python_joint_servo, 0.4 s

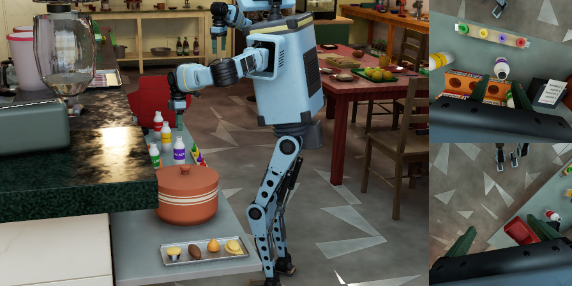R joints 100 41 -62 114 -80 115 -105, 388 -189 419, 0 1 -100, 0 100 1, 110. L joints 103 90 -107 123 -99 78 -112, 309 447 196, 0 1 -100, -57 82 1, 47. Torso joints 502. Base. Camera -724 2491 917, 37 -87 -33, -92 -39 0
right.servo_j([1.743, 0.710, -1.079, 1.982, -1.388, 2.006, -1.832])
right.gripper.move(0.110)
left.servo_j([1.803, 1.579, -1.872, 2.145, -1.724, 1.353, -1.954])
left.gripper.move(0.047)
torso.move(0.502)
base.move(0.000, 0.000, 0.000)

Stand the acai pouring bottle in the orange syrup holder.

left.servo_j([1.798, 1.578, -1.875, 2.142, -1.726, 1.346, -1.955])
